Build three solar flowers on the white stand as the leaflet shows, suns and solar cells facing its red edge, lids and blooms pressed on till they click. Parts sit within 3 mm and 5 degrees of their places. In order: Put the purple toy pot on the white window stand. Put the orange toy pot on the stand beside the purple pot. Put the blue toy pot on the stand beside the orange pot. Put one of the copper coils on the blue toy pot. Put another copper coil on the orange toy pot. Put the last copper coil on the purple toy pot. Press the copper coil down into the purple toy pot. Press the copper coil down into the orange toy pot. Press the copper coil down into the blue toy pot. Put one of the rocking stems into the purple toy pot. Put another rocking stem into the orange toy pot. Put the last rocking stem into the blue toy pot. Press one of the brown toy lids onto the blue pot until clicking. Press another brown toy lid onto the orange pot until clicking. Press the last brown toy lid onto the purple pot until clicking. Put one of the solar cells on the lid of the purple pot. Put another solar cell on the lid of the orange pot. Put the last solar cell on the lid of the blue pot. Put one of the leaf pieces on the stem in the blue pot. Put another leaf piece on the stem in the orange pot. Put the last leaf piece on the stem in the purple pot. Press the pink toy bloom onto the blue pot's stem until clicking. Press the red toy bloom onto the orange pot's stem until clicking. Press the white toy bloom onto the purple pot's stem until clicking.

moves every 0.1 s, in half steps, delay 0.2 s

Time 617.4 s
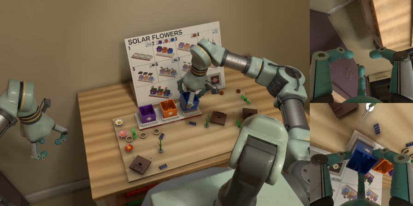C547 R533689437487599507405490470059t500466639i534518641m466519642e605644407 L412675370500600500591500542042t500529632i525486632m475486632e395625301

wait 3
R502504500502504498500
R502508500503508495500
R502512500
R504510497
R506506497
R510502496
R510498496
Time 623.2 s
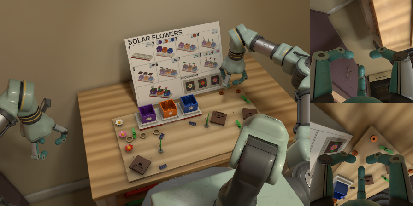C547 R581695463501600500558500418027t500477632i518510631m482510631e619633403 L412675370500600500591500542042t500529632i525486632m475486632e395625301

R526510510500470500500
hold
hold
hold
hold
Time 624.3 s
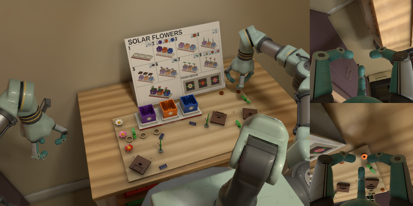C547 R589700467500600500580500440031t500476633i520512633m480512632e619635403 L412675370500600500591500542042t500529632i525486632m475486632e395625301

R501544496
R499528496
hold
hold
hold
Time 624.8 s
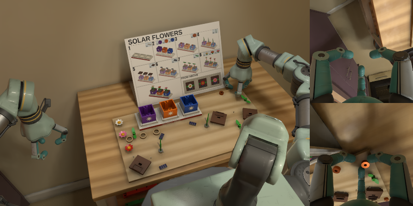C547 R589709467500600500579500439031t500477633i520512632m480512632e620640403 L412675370500600500591500542042t500529632i525486632m475486632e395625301

Rt500505500i497498500m503498500
Rt500506500i496497500m504497500
hold
Rt500504500i496498500m504498500
R502500498i496498500m504498500
Rt500503500i500501500m500501500
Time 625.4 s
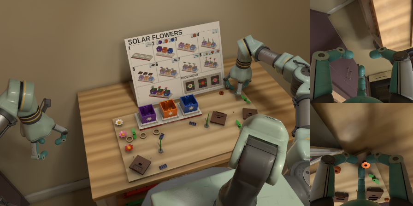C547 R589709466500600500579500439022t500482632i517509632m483509632e620640403 L412675370500600500591500542042t500529632i525486632m475486632e395625301

Rt500499500i498499499m502499499
Rt500499499m503499498
hold
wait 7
R499490496
R493478493
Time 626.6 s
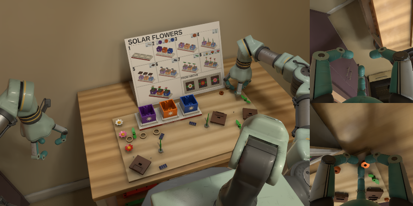C547 R589709466500600500579500439020t500484632i516509632m484509632e620640403 L412675370500600500591500542042t500529632i525486632m475486632e395625301

R477460482
R458446469i497500499
R435442454
R420448445
R408456438
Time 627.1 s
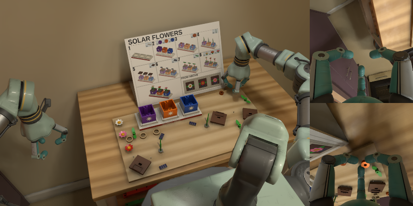C547 R584702463500600500579500439020t500484632i516508632m484508632e620637402 L412675370500600500591500542042t500529632i525486632m475486632e395625301

R404462437
R402466435
R402470435500502500500
R402474433
R404478433
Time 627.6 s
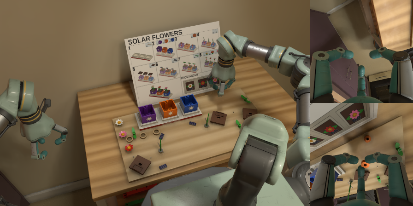C547 R561693450500600501579500439020t500484632i516508632m484508632e616630403 L412675370500600500591500542042t500529632i525486632m475486632e395625301

R406484435
R413492440
R431500453
R454504467
R477504482
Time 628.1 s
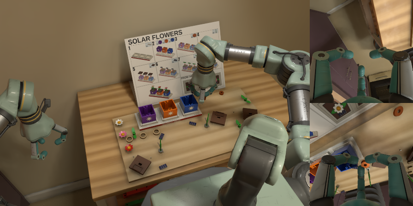C547 R541691437500600501579500438020t500484632i516508632m484508632e605629406 L412675370500600500591500542042t500529632i525486632m475486632e395625301

hold
hold
hold
hold
hold
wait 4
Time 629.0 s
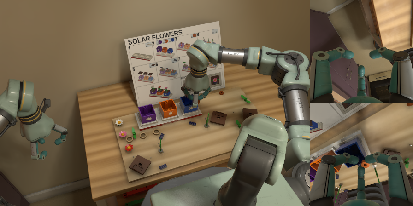C547 R538691435500600500579500438020t500484632i516508632m484508632e603629407 L412675370500600500591500542042t500529632i525486632m475486632e395625301

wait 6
R502500500
R500502502500502500500
R500504502
R500504500
R502504498t500498500i499500499m501500499
Rt500495501i502502500m498502500
Rt500494501i504503500m496503500
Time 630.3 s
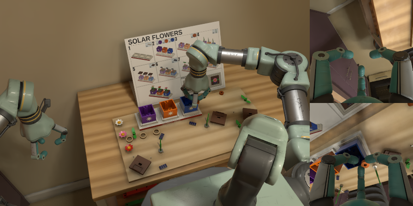C547 R538693435500600500578500438020t500483632i516508632m484508632e602630407 L412675370500600500591500542042t500529632i525486632m475486632e395625301

Rt500495501i504503501m496503501
hold
Ri501501500
hold
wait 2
R504486499
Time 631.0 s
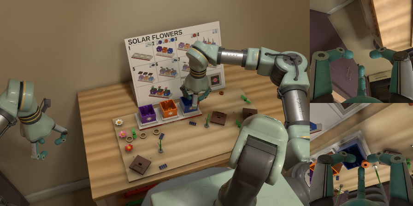C547 R538693435500600500578500438031t500476633i520511632m480511633e603630407 L412675370500600500591500542042t500529632i525486632m475486632e395625301

R509476505500498500500
R523468518500492500500
R542470533500486500500
R564486554500478500500
R581502570500472500500
R593522580500468500500
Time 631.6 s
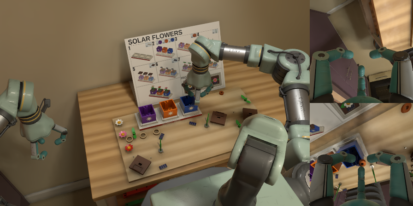C547 R541689438500600500581500441031t500476633i520511632m480511633e604628406 L412675370500600500591500542042t500529632i525486632m475486632e395625301

R595532583500466500500
R593538580500468500500
R583536573500470500500
R567528558502476500500
R547520541502482500500
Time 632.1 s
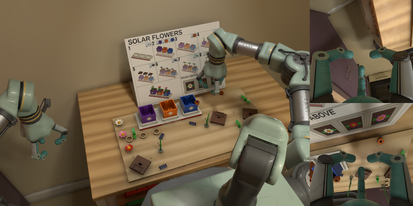C547 R559693454500600500592500461031t500476633i520511632m480512633e610629405 L412675370500600500591500542042t500529632i525486632m475486632e395625301

R528510520
hold
hold
R502498498
hold
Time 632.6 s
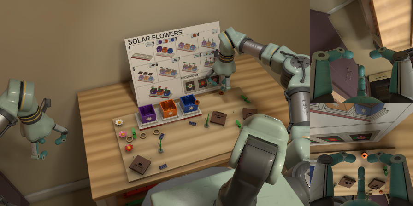C547 R569698463500600500596500472031t500476633i520511632m480512633e610632405 L412675370500600500591500542042t500529632i525486632m475486632e395625301

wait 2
R502512498
R501528496
R501548496
R501554496500498502500
R502546498
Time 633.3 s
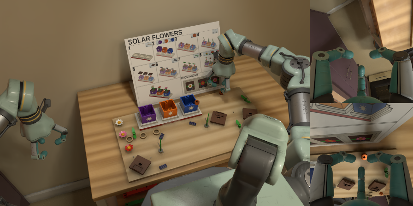C547 R569701463501600500596500472031t500476633i520511632m480512633e610634406 L412675370500600500591500542042t500529632i525486632m475486632e395625301

R502528498
R502512498
hold
hold
Rt500505500i497498500m504498500
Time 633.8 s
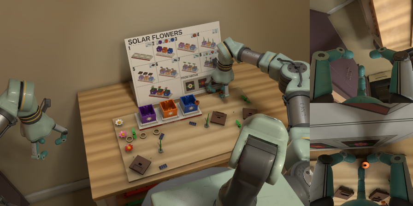C547 R569709463500600500596500473031t500477633i520511632m480511632e611639406 L412675369500600500591500542042t500529632i525486632m475486632e395625301

Ri496498500
Rt500505500m504498500
Rt500504500i496498500m504498500
Ri500500501m500500501
Rt500503500i501501500m499500500
Rt500499499i498499499m502499499
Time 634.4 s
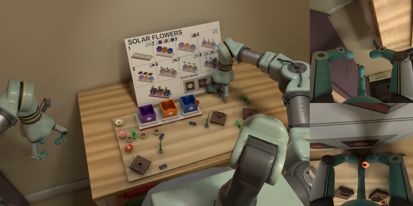C547 R569709463500600500596500473022t500482633i517510632m483509632e610639406 L412675370500600500591500542042t500529632i525486632m475486632e395625301

Rt500499499i497498498m503498498
Rt500500499i496498498m504498498
Ri496499499m504499499
hold
hold
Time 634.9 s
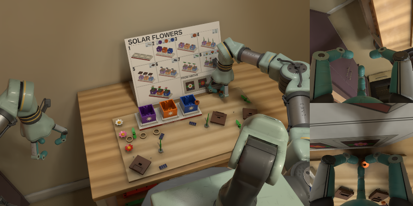C547 R569709463500600500596500473020t500483632i517508632m484508632e611639406 L412675370500600500591500542042t500529632i525486632m475486632e395625301

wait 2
Rm503499499
R500498498
R497488496
R495474493
R481452483
R464434470
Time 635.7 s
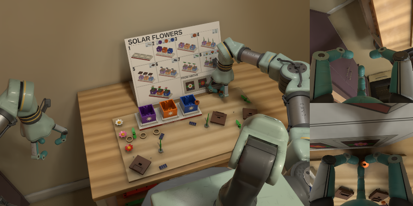C547 R569708463500600500596500473019t500484631i516508632m484508632e610639406 L412675370500600500591500542042t500529632i525486632m475486632e395625301

R439426453
R419430441e472466503
R405442431e464474504
R399452428e451480508
R396462424
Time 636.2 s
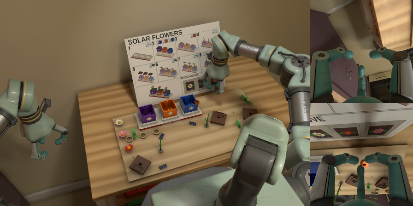C547 R557695455500600501596501473019t500484631i516508632m484508632e608630406 L412675369500600500591500542042t500529632i525486632m475486632e395625301

R396466424
R396474422
R396482422500500500500
R400498426
R407512432
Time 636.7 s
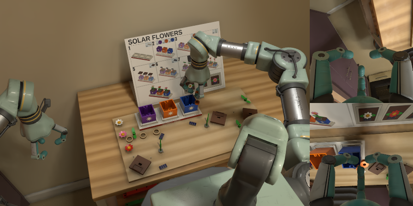C547 R536688441500600501596500473019t500484631i516508632m484508632e599627407 L412675370500600500591500542042t500529632i525486632m475486632e395624301

R430522447
R453522463
R479514481
R492506491
hold
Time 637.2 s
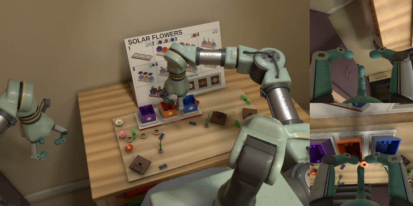C547 R518690428500600501596500473019t500484631i516508632m484508632e586628408 L412675370500600500591500542042t500529632i525486632m475486632e395624301

hold
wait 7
R504498499
hold
hold
R504498497
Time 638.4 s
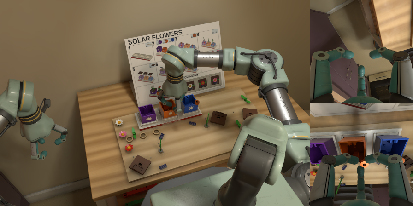C547 R516691427500600501596500473019t500484631i516508632m484508632e584629408 L412675370500600500591500542042t500529632i525486632m475486632e395624301

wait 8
R502500498500500498500
R500504498
R500506498
hold
R502502498t500498501i499500499m502501499
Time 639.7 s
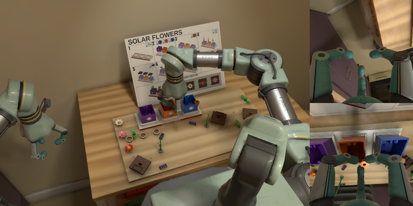C547 R516692427501600500596499473019t500484631i516508632m484508632e584629408 L412675370500600500591500542042t500529632i525486632m475486632e395624301

Rt500495501i502502500m498503500
Rt500493501i504503500m496504500
Rt500494501
Rm497502500
Ri501501500m499501500
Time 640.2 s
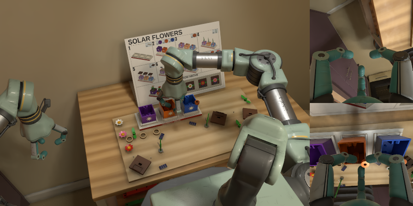C547 R516693427501600500596499473027t500479632i519510632m481511632e584629408 L412675370500600500591500542042t500529632i525486632m475486632e395624301

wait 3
R508488499502502500500
R514476498502504500500
R535462494500512500500
R561456490500522500500
R591460487500532500500
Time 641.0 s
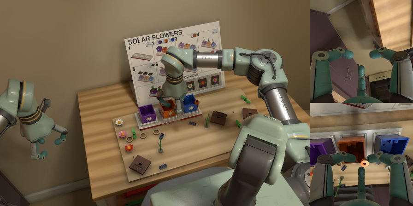C547 R517691427501600501596499471031t500476633i520512632m480512633e586627408 L412675370500600500591500542042t500529632i525486632m475486632e395624301

R613468485500540500500
R625478483500544500500
R629484480500546500500
R630488480500546500500
R629492480500546500500
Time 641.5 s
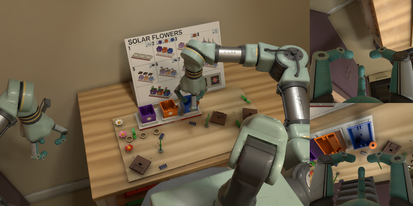C547 R538684424501600501585500447031t500476633i520512632m480512633e608624405 L412675370500600500591500542042t500529632i525486632m475486632e395624301

R630496480498546500500
R629500480500544500500
R629502480500544500500
R629506480500546500500
R629510480498546500500
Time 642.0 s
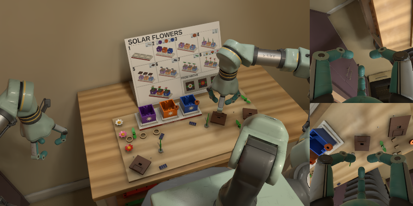C547 R566683420500600501562500422031t500476633i520512632m480512633e634627394 L412675370500600500591500542042t500529632i525486632m475486632e395625301

R629516480498546500500
R625522481500544500500
R621530482500542500500
R609542484500538500500
R595552486500534498500 L500498498
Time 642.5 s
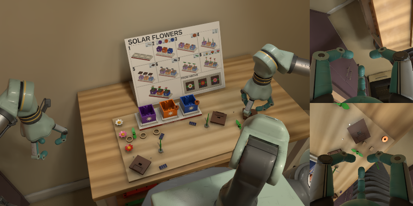C547 R591686416500600500535500406031t500476633i520512632m480512633e652632381 L412675370500600500591500542042t500529632i525486632m475486632e395624302

R567552489500524498500
R543542493500516498500
R519524495
R508510497
hold
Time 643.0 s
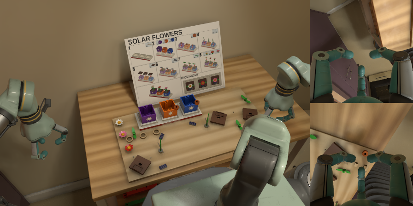C547 R610696413500600500513500401031t500476633i520512632m480512633e663639368 L412675370500600500591500542042t500529632i525486632m475486632e395624302

hold
hold
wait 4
R496496499
hold
hold
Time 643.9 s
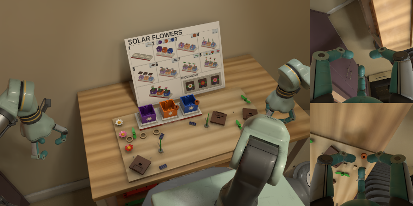C547 R611698413500600500512500401031t500476633i520512632m480512633e664639367 L412675370500600500591500542042t500529632i525486632m475486632e395624302

hold
hold
R500512498
R498528498
R497548496
R497554496500502502500
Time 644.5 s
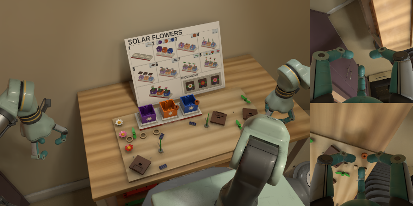C547 R610700413500600500511500401031t500476633i520512632m480512633e663640368 L412675370500600500591500542042t500529632i525486632m475486632e395624302

R497546496
R500528498
R500512498
hold
hold
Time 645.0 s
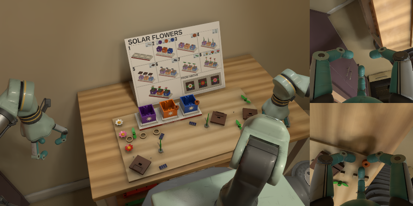C547 R609708413500600500511500401031t500476633i520512632m480512633e663642368 L412675370500600500591500542042t500529632i525486632m475486632e395624302

Rt500505500i497498500m503498500
Ri496498500m504497500
Rt500505500
Rt500504500i496498500m504498500
Ri496498500m504498500
Rt500503500i500500501m500501500
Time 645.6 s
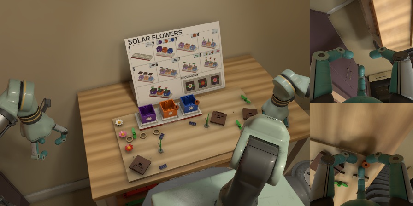C547 R609709413500600500511500401022t500482632i517510632m483509632e663642368 L412675370500600500591500542042t500529632i525486632m475486632e395624302

Rt500499500i498500499m502499499
Rt500499499i497499498m503499498
hold
hold
hold
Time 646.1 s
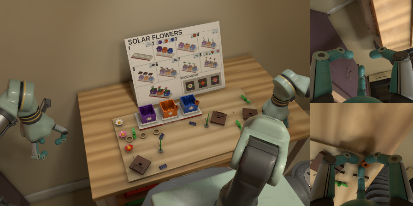C547 R609709413500600500511500401020t500483632i516509632m484509632e663642368 L412675370500600500591500542042t500529632i525486632m475486632e395624302

hold
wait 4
R500486498
R498468498500498500500
R486440500500492500500
R472416501500484500500
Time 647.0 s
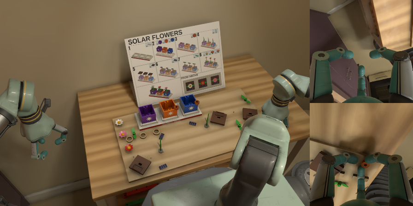C547 R609708413500600500511500401020t500483632i516508632m484508632e663642368 L412675370500600500591500542042t500529632i525486632m475486632e395624302

R446404505500470500500
R424406507500456500500
R400420511500442500500
R387436513500434498500e418450581
R377454515500428500500e406454583
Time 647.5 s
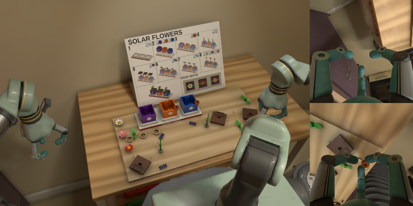C547 R599691415499600500530500405020t500483632i516508632m484508632e656635376 L412675370500600500591500542042t500529632i525486632m475486632e395624302

R373468515500426500500e398458580
R369480514500424500500
R369486514500422500500
R367494514500422500500
R367498516500422502500
